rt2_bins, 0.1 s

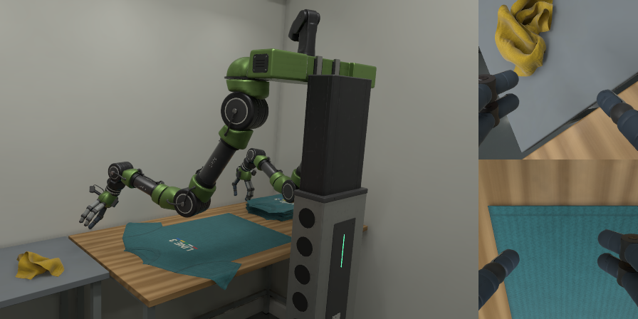R 630 -307 934, 5 0 -100, -100 -8 -5, 70, tips 0 -44 145, 12 43 147, -12 43 147. L 629 502 930, -1 67 -74, 67 -55 -50, 69, tips 0 44 146, 12 -43 147, -12 -43 147. Base. Camera -837 1094 1449, 72 -67 -16, -67 -74 5

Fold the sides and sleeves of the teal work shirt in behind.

0 129 128 125 128 128 128 113 128 128 128 128 128 128 128 128 128 129 119 125 119 123 135 114 128 128 128 128 128 128 128 128 128 128 128 128
